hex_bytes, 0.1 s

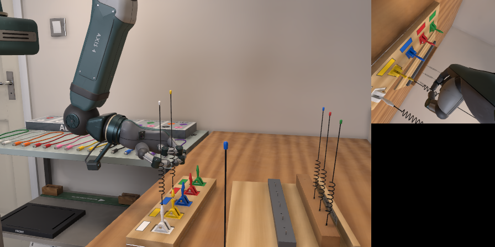R -22 214 682, 56 30 -77, 81 1 59, 0, tips 18 35 106, 19 55 108, 7 45 63. Base. Camera 342, 0 19 98, 100 1 0

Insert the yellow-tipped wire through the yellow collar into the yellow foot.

8147FB811800800800FF07F880C80180B7F07F2800800800800800800
